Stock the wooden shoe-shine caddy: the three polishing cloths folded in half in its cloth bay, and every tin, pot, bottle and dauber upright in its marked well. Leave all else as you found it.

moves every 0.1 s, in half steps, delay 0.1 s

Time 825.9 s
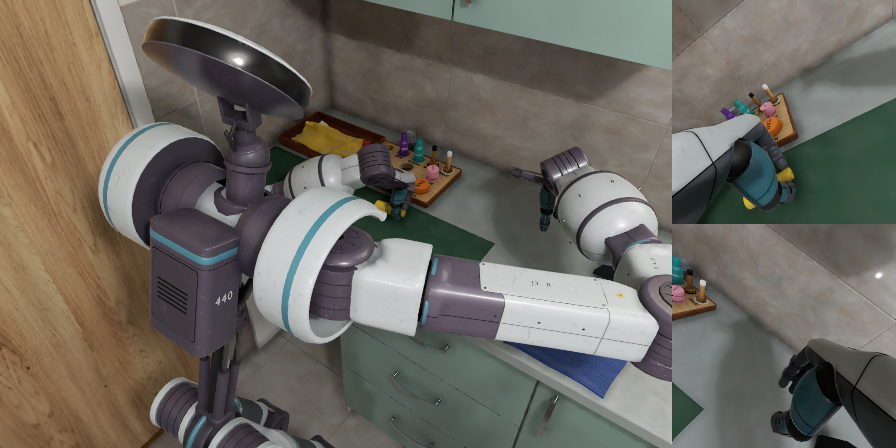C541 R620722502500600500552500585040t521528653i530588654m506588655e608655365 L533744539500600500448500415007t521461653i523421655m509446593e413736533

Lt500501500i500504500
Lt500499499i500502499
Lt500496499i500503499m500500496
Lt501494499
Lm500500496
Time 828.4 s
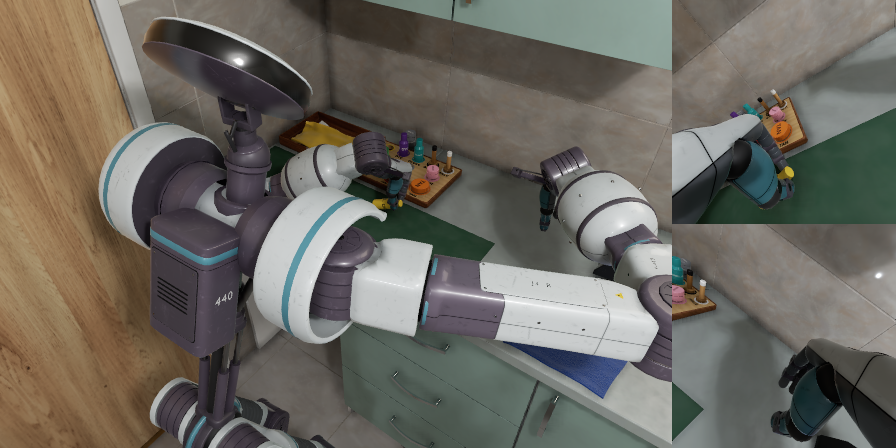C541 R620722502500600500552500585040t521528653i530588654m506588655e608656365 L530737541500600500448500415005t521459653i524423654m509445583e413733536

hold
L500498500
hold
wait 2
L498498502
L493492503
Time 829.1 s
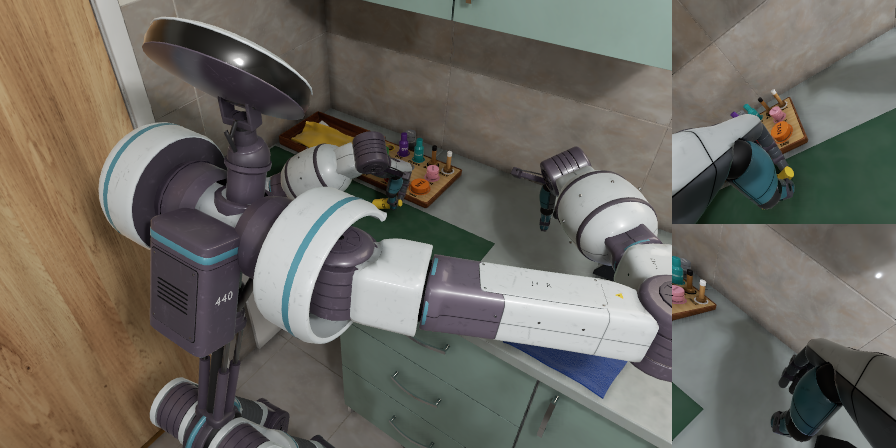C541 R620722502500600500552500585040t521528653i530588654m506588655e608656365 L530736541500600500448500415005t521459653i524423654m509445583e413733536

L491488506498500498500
L488486508497500495500
L486486508497500495500
L484486507497500493500
L484488509495500493500
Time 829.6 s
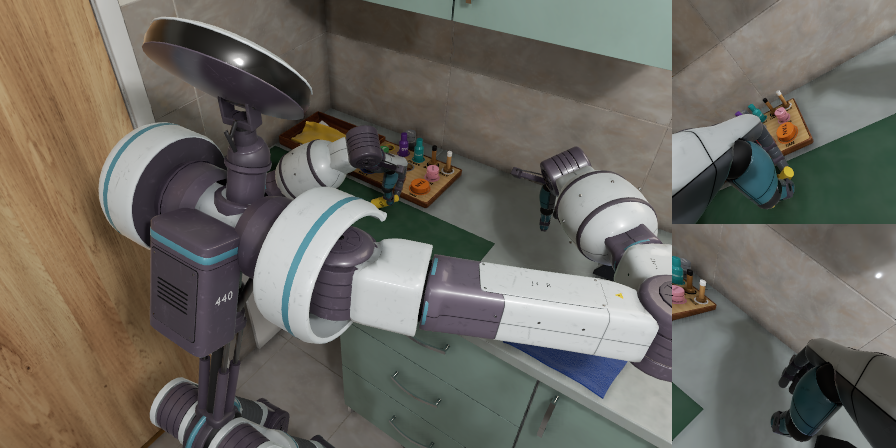C541 R620722502500600500552500585040t521528653i530588654m506588655e608656365 L527733543503600498448500415005t521459653i524423654m509445583e411733537

L484488511495500493500
L484490511495500493500
L482490511495498493500
L482492509496500491500t500497499i500503499
L484492511496500491500m500500501
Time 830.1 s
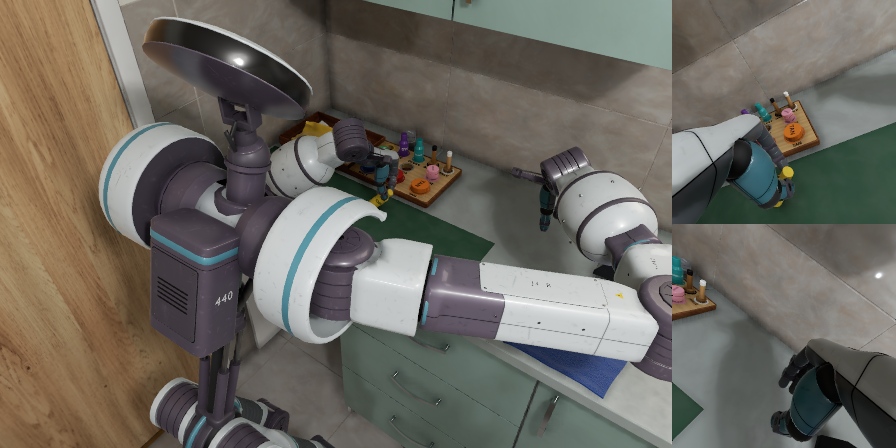C541 R620722502500600500552500585040t521528653i530588654m506588655e608656365 L523730545511599494448500414005t521459653i524423654m509445583e404734536

L486496508
L491498504498500498500i500502500
L495500503498500498500m500500501
L497500504
hold
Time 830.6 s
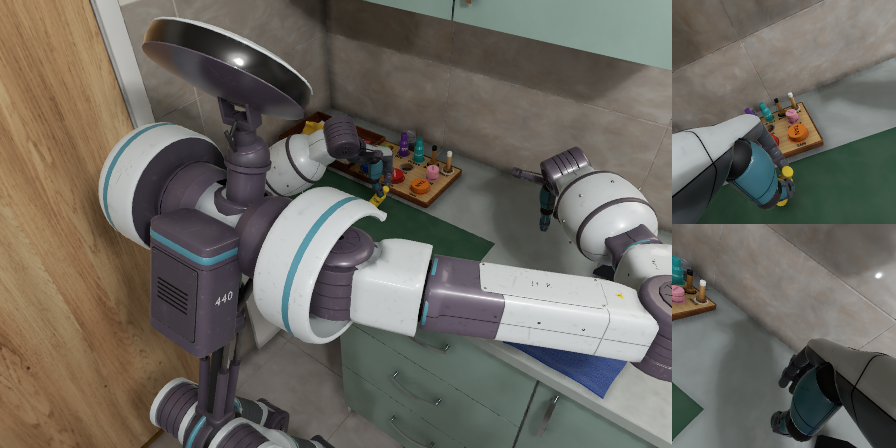C541 R620722502500600500552500585040t521528653i530588654m506588655e608656365 L520729547515599491448500414005t521459653i523423655m509446585e398734536

hold
hold
L496500501497500495500
L491500504494500491500e471502494
L486502508492500486500
L484500511491500482500
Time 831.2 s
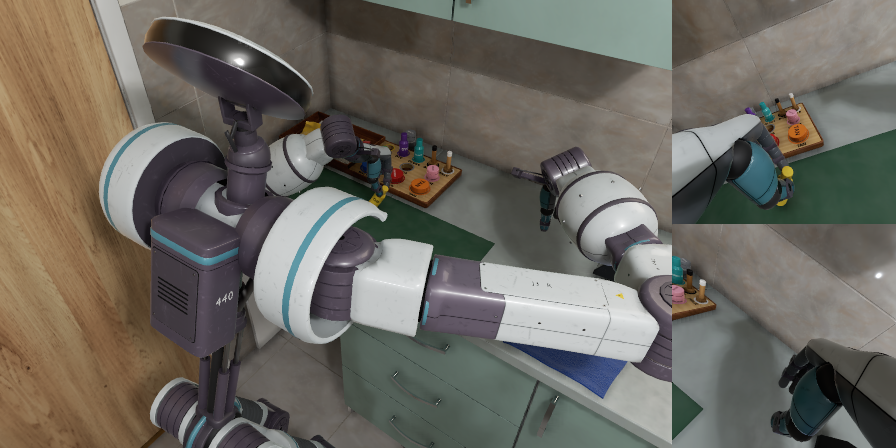C541 R620723502500600500552500585040t521528653i530588654m506588655e608656365 L520729547518598489448500414005t521459653i523423655m509446585e395734535

L482502511487500481500
L484504511487500481500
L484504509488500479500
L484506509488500479500i501504499
L482506511489500482500i501505499m500500499
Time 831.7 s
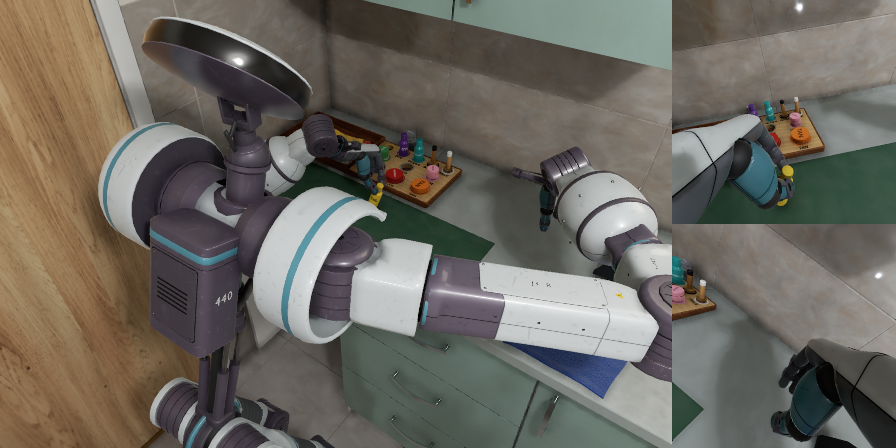C541 R620723502500600500552500585040t521528653i530588654m506588655e608656365 L515729550536591478448500414005t521459653i523423655m509446585e380738528

L484506511489500482500
L484508509488500479500t499496499
L486508508488500479500m500500499
L489508506491500484500
L491508504494500489500
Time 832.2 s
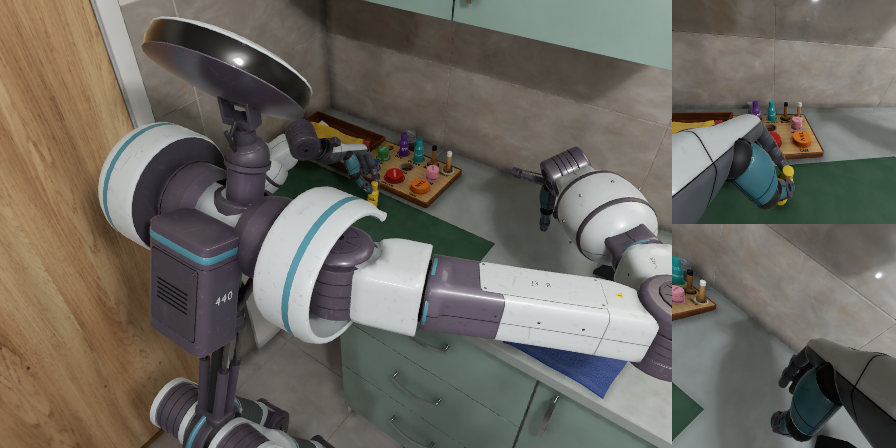C541 R620722502500600500552500585040t521528653i530588654m506588655e608656365 L512730552550581470448500415004t521459653i524424655m509446584e371740521

L495506503
L500506502496500497500
hold
hold
hold
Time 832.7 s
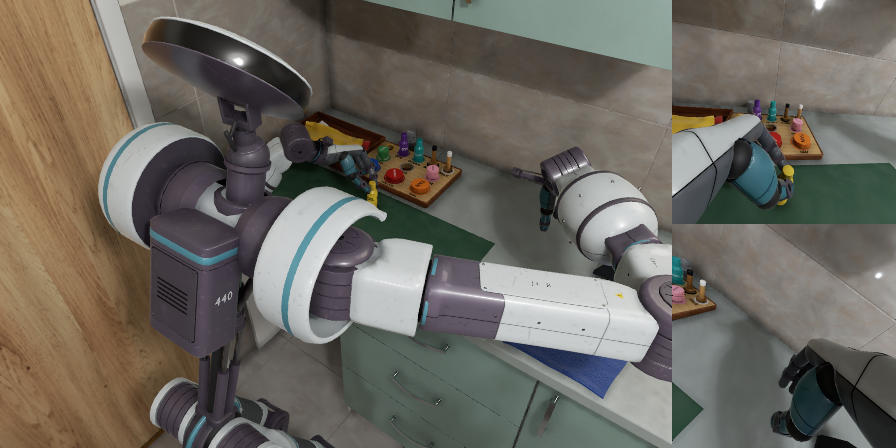C541 R620722502500600500552500585040t521528653i530588654m506588655e608656365 L511730553554577467448500415004t521459653i524424655m509446583e368741519

Lt501497499i500503499
Lt500499500i500501500
Lt500501500i500499500
hold
Lt500501500i500499500
Lt500501500i500499500
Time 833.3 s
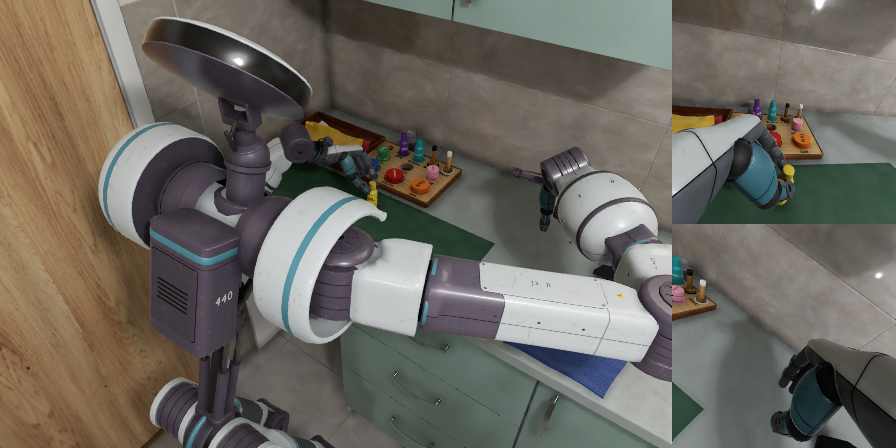C541 R620722502500600500552500585040t521528653i530588654m506588655e608656365 L511730553554577467448500415006t521460653i524422655m509446583e368741518

Lt500503500i500497500
hold
Lm500500501
Lt500502500i499499500m500500503
Lt500502500i499499500m500500506
Lt501505500i499496500m500500503
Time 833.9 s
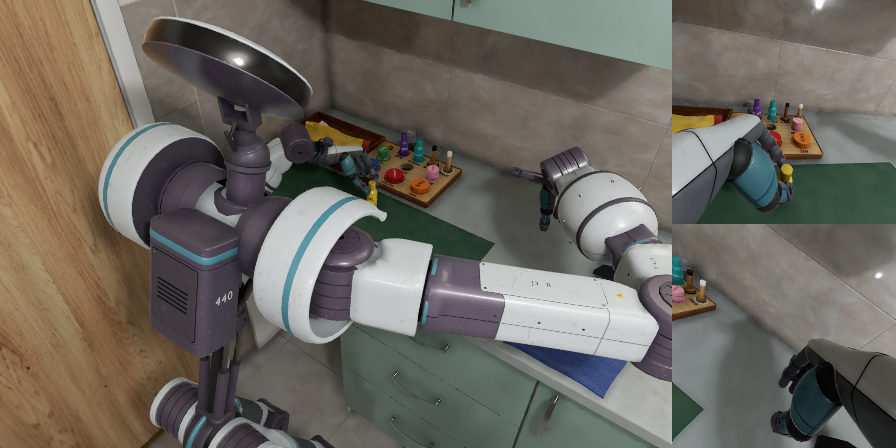C541 R620722502500600500552500585040t521528653i530588654m506588655e608656365 L511730553554577467448500415011t521463653i524419655m509446584e368741518

Lm500500503
Lm500500503
hold
Lm500500503
L500500500502500500500m499500502
L502498500503500505500
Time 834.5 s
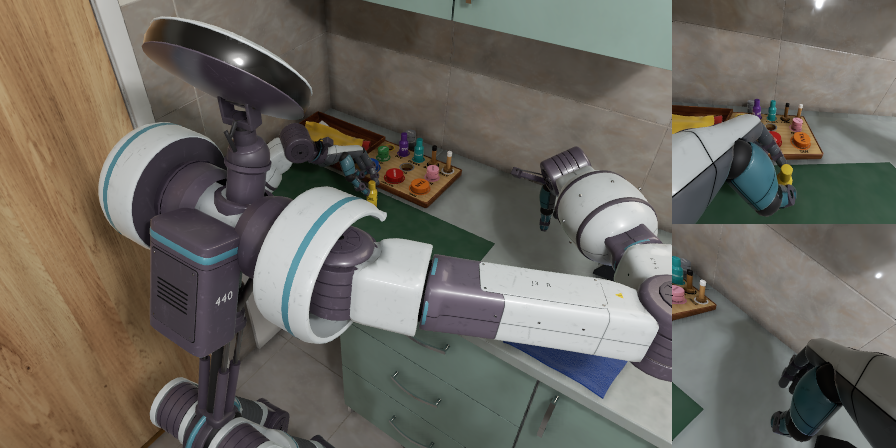C541 R620722502500600500552500585040t521528653i530588654m506588655e608656365 L511730553554577467448500415017t521468653i523415655m509446591e368741518

L502498498506500509500m500500501
L502498498510502514500
L504498499511502518500
L504496499512502521500
L504496499512502521500
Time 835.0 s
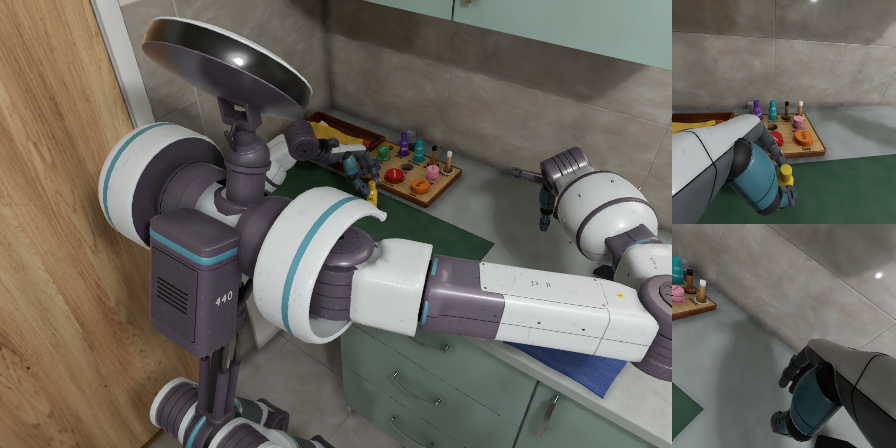C541 R620722502500600500552500585040t521528653i530588654m506588655e608656365 L511730553544585473447500415017t522468653i523415655m509446593e373738525

L504496499514504521500
L505496497514504521500
L507496497512502521500
L507496497512502521500
L507498497514504521500
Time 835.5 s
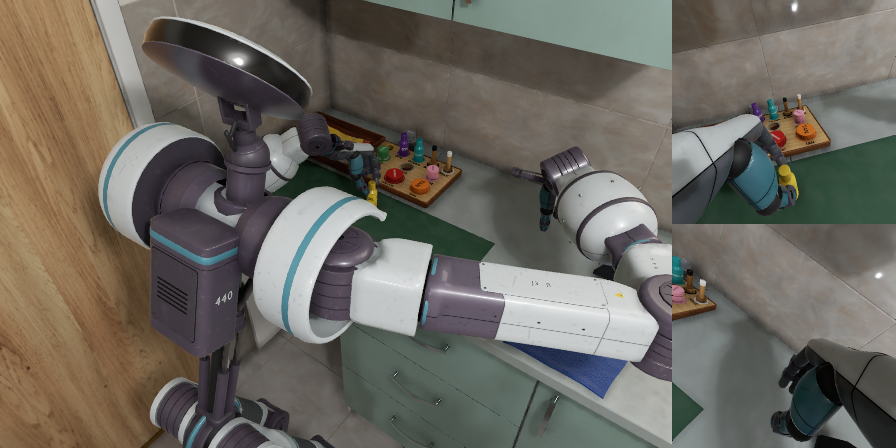C541 R620722502500600500552500585040t521528653i530588654m506588655e608656365 L512730552527595483445500416017t522468653i523415655m509446593e382734533

L505498497514504521500
L505498497512502521500
L504498499511502518500
L504498499510502514500
L504498499506502511500
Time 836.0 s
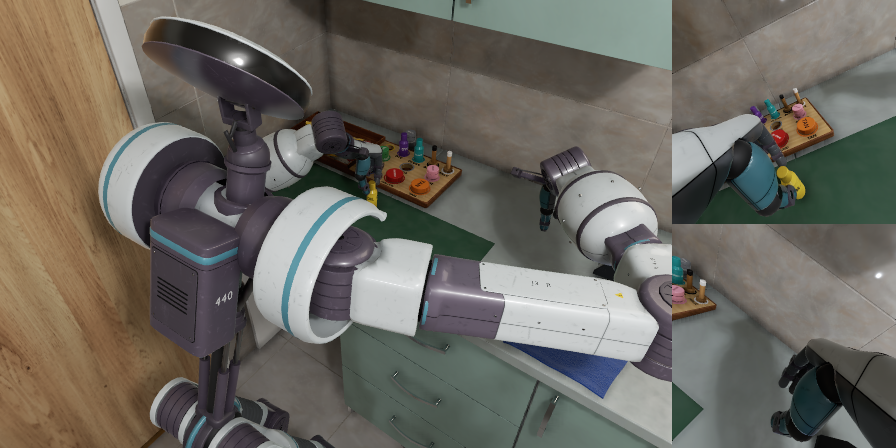C541 R620722502500600500552500585040t521528653i530588654m506588655e608656365 L513729552509599494443500418017t522468653i523415655m509446593e391730539

hold
L500500500502500502500
L500502500502500502500
L500500500
hold
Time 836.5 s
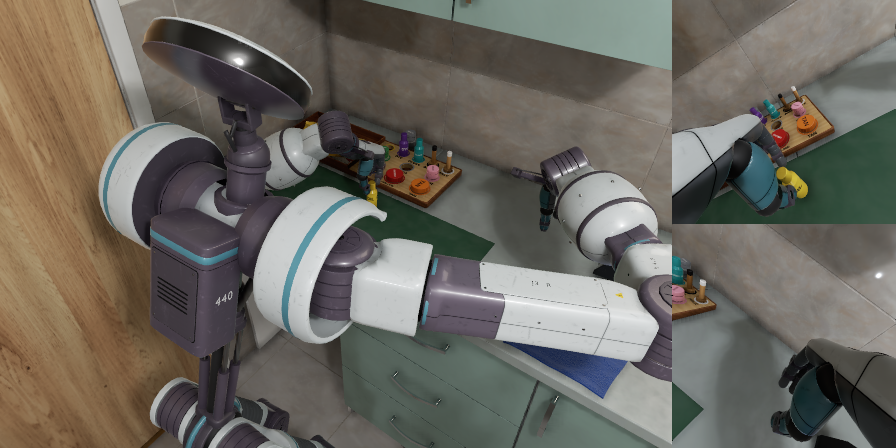C541 R620722502500600500552500585040t521528653i530588654m506588655e608656365 L513729552504600497442500418017t522468653i523415655m509446593e393729540

hold
Lt500498501i500504500
L500500502t500496500i501505500
Lt500496500i501506500
Lt500495500i501506500
Li500505500
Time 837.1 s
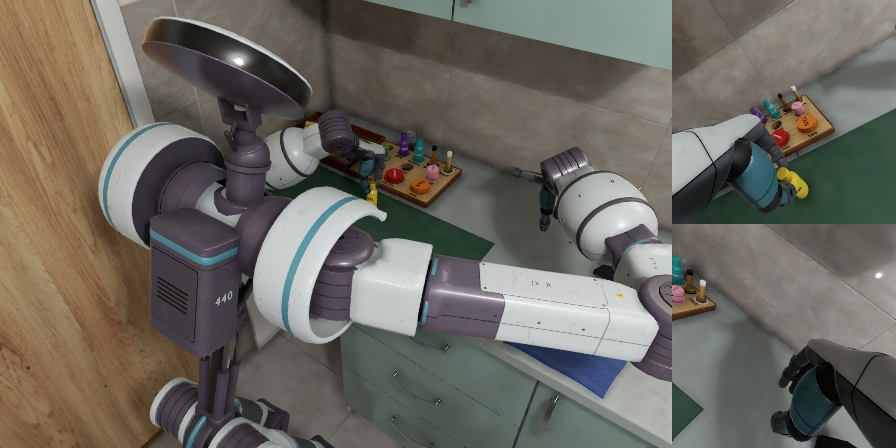C541 R620722502500600500552500585040t521528653i530588654m506588655e608656365 L513729552504600497442500418010t522464653i524421655m509446593e393729540

Lt500496500i500505500
Lt499496500i500505500
Lt500499499i500502499
Lt500495498i501505498m500500498
Lt501493498i501507498m500501496
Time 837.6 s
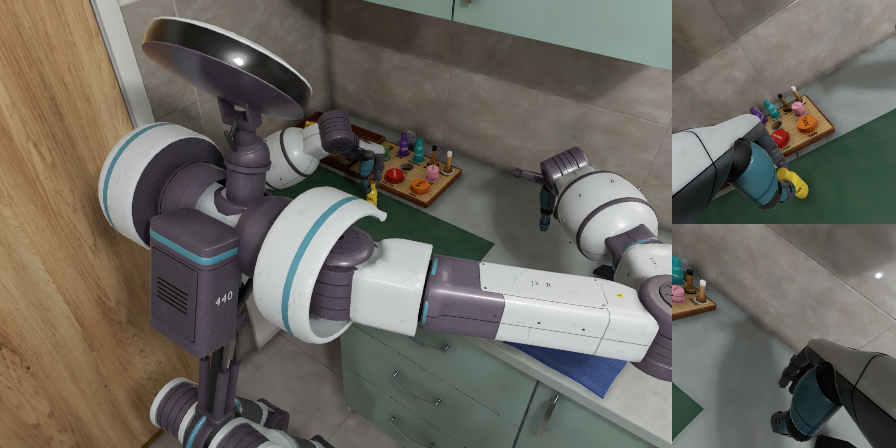C541 R620722502500600500552500585040t521528653i530588654m506588655e608656365 L513729552504600497442500418007t521462653i524425655m509446593e393729540

hold
Lm500500496
Li501506498m500500496
Lm500500496
Lm500500496
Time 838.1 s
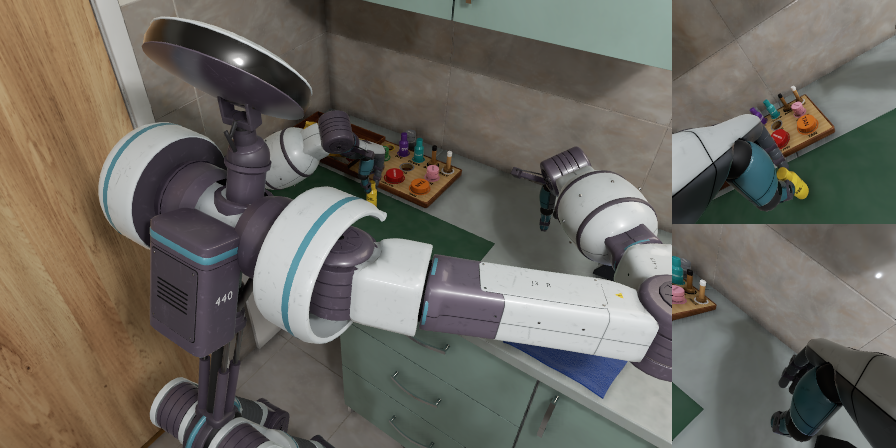C541 R620722502500600500552500585040t521528653i530588654m506588655e608656365 L513729552504600497442500418005t521462653i524426655m509446586e393729540

hold
Lm500500496
L500498500
L500494500m500499497
L500490500
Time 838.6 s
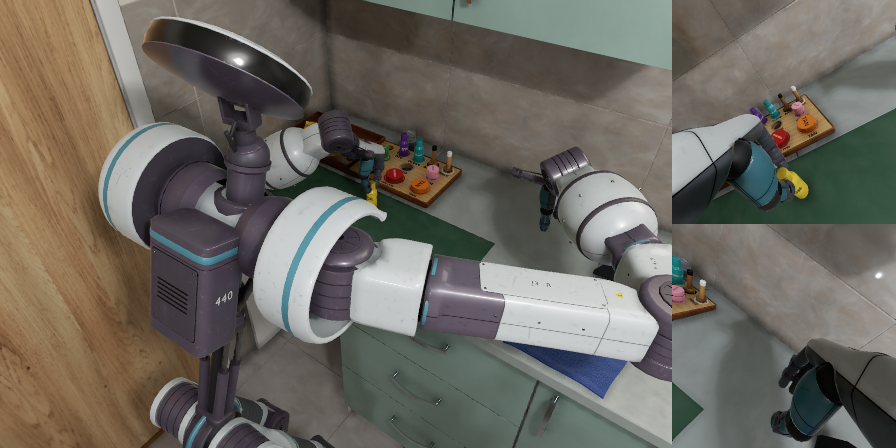C541 R620722502500600500552500585040t521528653i530588654m506588655e608656365 L513729552504600497442500418005t521462653i524426655m509446581e393729540

L500488500
L500488500m500499498
L500490500e500492508
L500492500
hold
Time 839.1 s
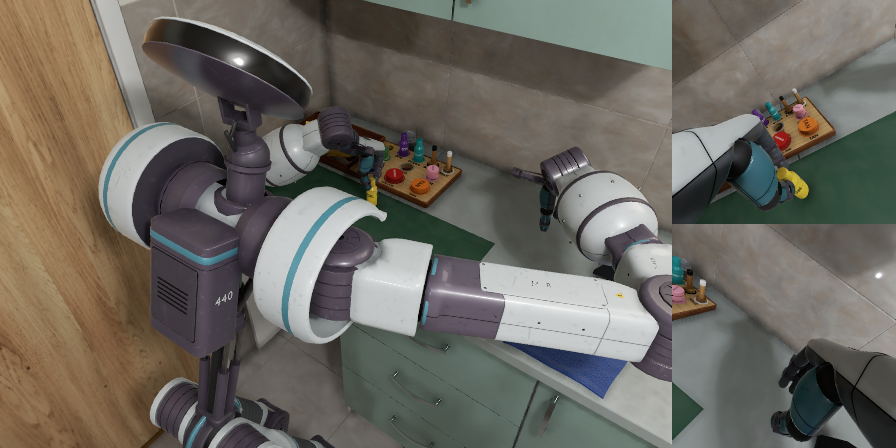C541 R620722502500600500552500585040t521528653i530588654m506588655e608656365 L513726552504600497442500418006t521462653i524426655m509444578e394727542

L500498500
hold
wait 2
L500490500
L500480500
L502476502
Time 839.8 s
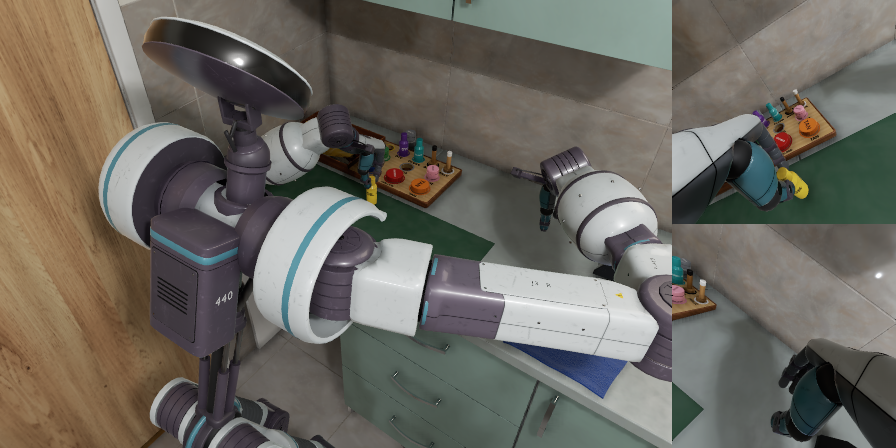C541 R620722502500600500552500585040t521528653i530588654m506588655e608656365 L513725552504600497442500418006t521461653i524426655m509444578e394727542

L502478509500502500500
L506478523500504500500
L509478536500506500500
L515480552500508500500
L517482562500510500500
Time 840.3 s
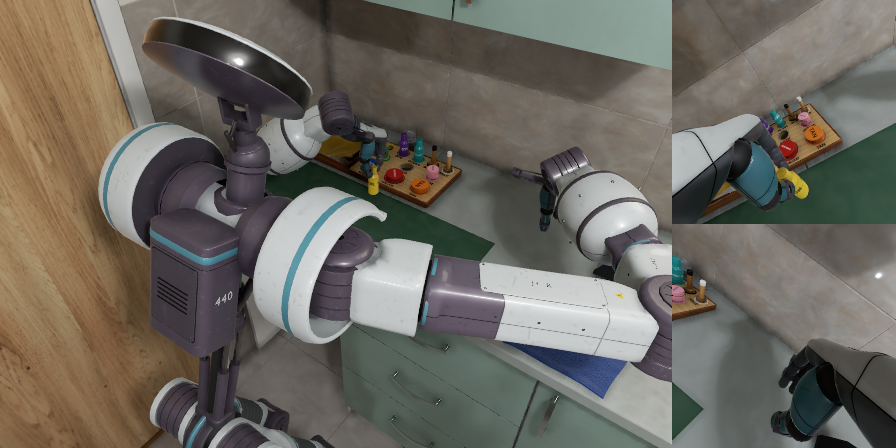C541 R620722502500600500552500585040t521528653i530588654m506588655e608656365 L514719558504600497439500420006t521462653i524426655m509444578e397724545

L519484563500512498500
L517484560500510498500
L513488558500510498500
L512488555502510498500
L510490553502508498500
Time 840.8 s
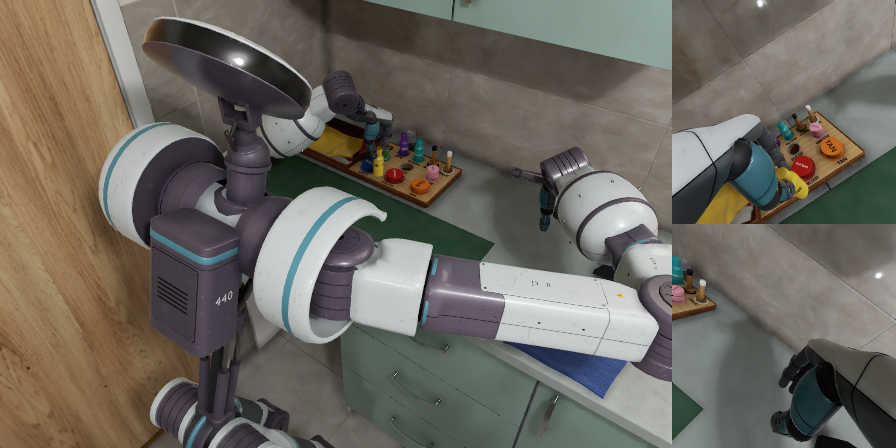C541 R620722502500600500552500585040t521528653i530588654m506588655e608656365 L519714576504600496431500428006t521461653i524426655m509444578e399717550

L512490555500508500500
L512492555500510500500e505476515
L512492555500510498500
L509494557500508498500
L511496557500508498500
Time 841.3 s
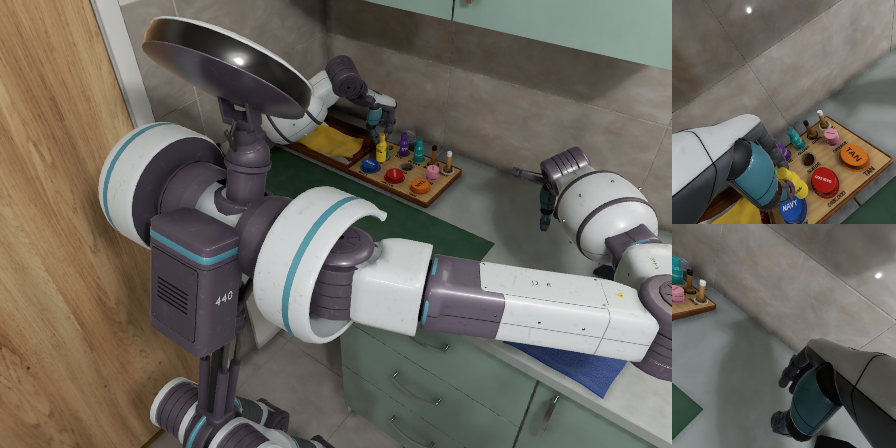C541 R620722502500600500552500585040t521528653i530588654m506588655e608655365 L522712591503600496425500434006t521461653i524426655m509444578e401712554

L511496557502510498500
L512496555502510498500
L509500557500508500500
L509500557500508500500t502493498
L511500559502510498500
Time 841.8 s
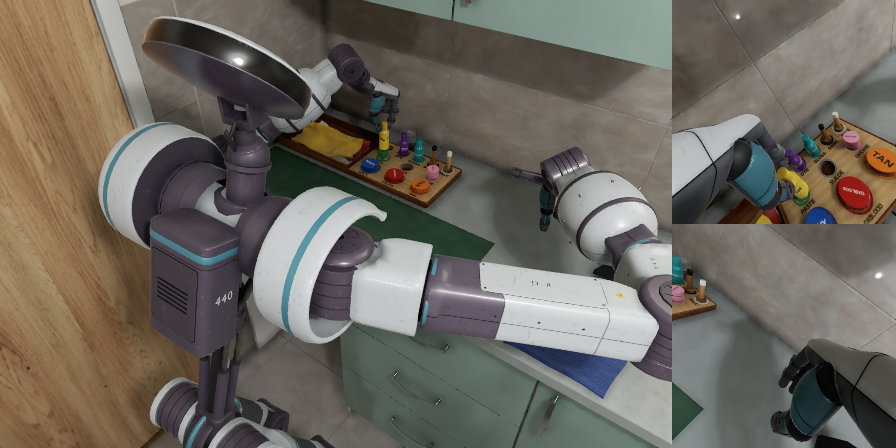C541 R620722502500600500552500585040t521528653i530588654m506588655e608655365 L525712607503600496420500440006t522461653i524426655m509444578e406707557

L511502557502510498500
L514504554500508498500
L515510548500508498500
L516520542502508498500
L514534531502506500500
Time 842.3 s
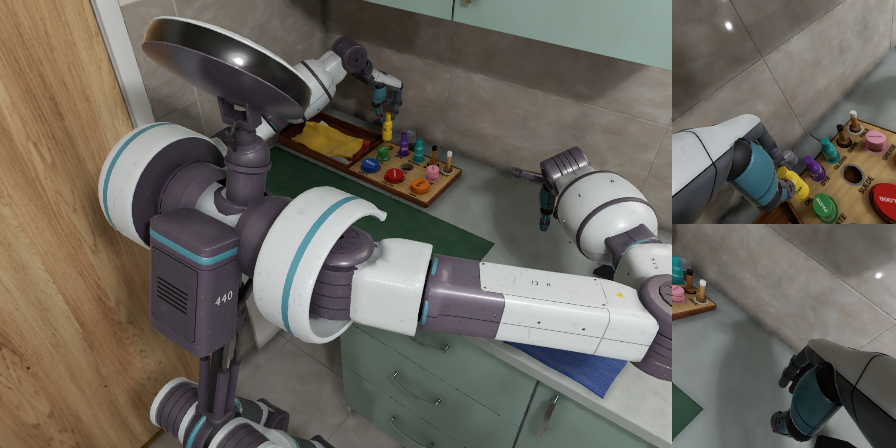C541 R620722502500600500552500585040t521528653i530588654m506588655e608655365 L529714620503600495415500447006t522461653i524425655m509444578e411703558

L509536518
L503532507
L500526500
L498518498
L500512498
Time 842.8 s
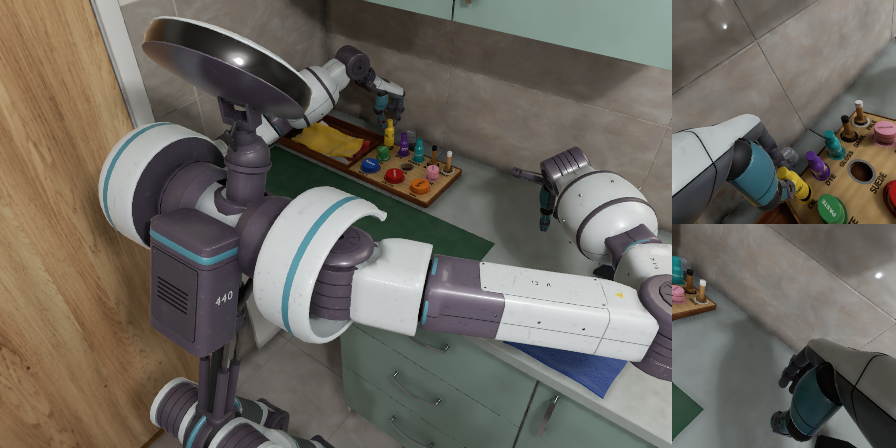C541 R620722502500600500552500585040t521528653i530588654m506588655e608655365 L530722623503600496414500449006t522461653i524425655m509444578e414705557

L500508500
hold
hold
hold
L500500502501500496500
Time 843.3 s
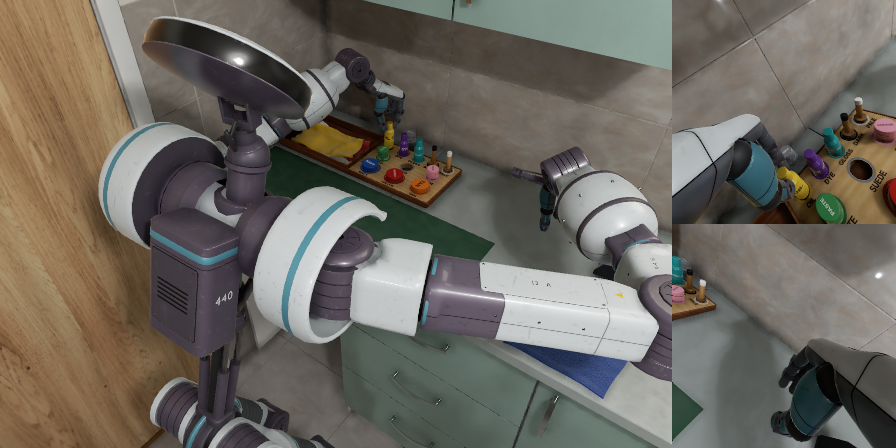C541 R620722502500600500552500585040t521528653i530588654m506588655e608655365 L530723623503600496414501449006t522461653i524425655m509444578e414706557

L499502504
L498508502500500498500
L498512502
L500512500
L500508500
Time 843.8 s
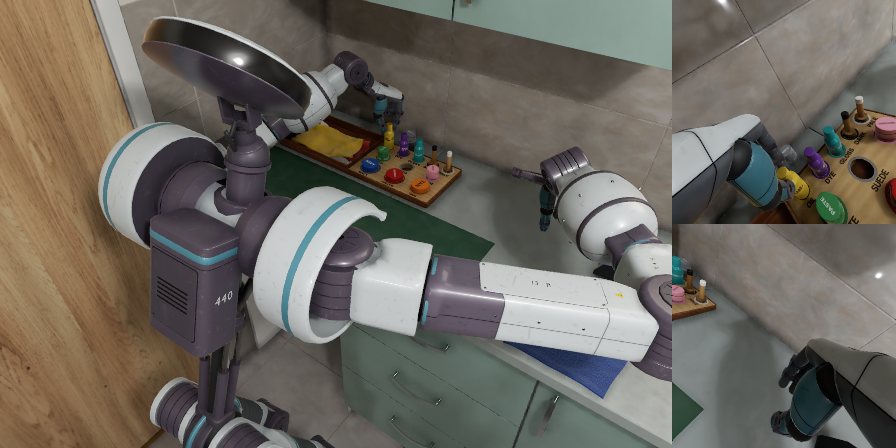C541 R620723502500600500552500585040t521528653i530588654m506588655e608656365 L530726623505600497414503449006t522461653i524425655m509444578e412707556

L500508500
L500508500
L500508500
L500506500t500494499
L500504500
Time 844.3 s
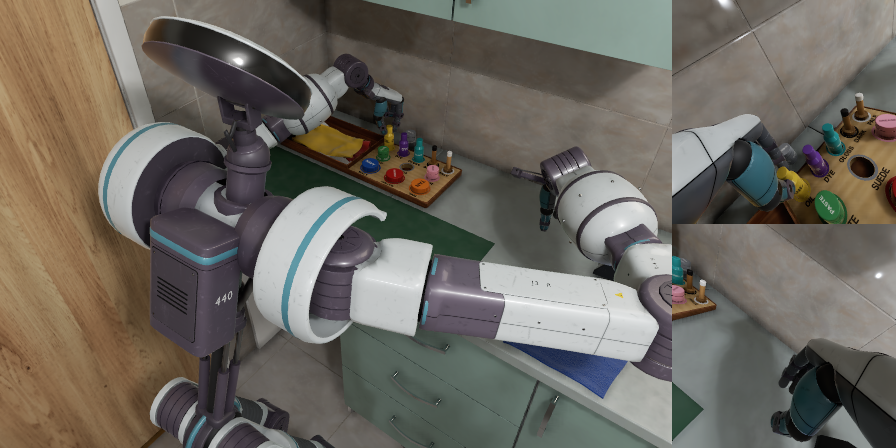C541 R620722502500600500552500585040t521528653i530588654m506588655e608655365 L530727623505600497414503449006t522461653i524425655m509444578e412708556

hold
L500500498
hold
L500500500
hold
hold
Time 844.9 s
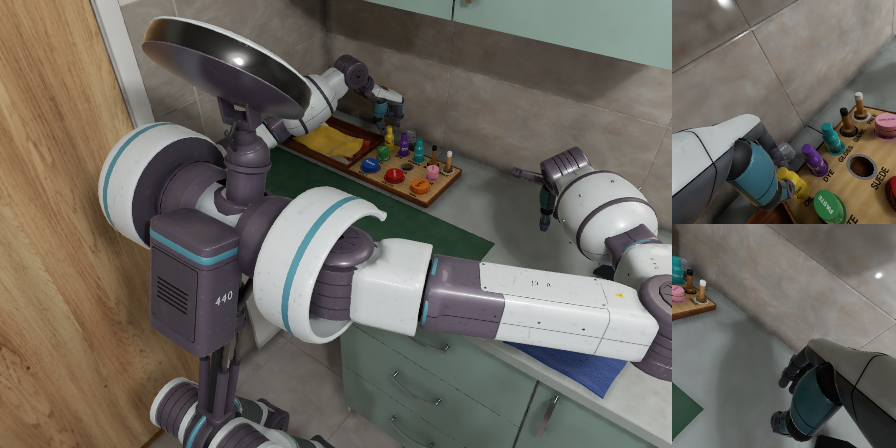C541 R620722502500600500552500585040t521528653i530588654m506588655e608655365 L530728623505600497414503449006t522461653i524425655m509444578e412708556

L500502500
L500504500
L500506500
L500506500
hold
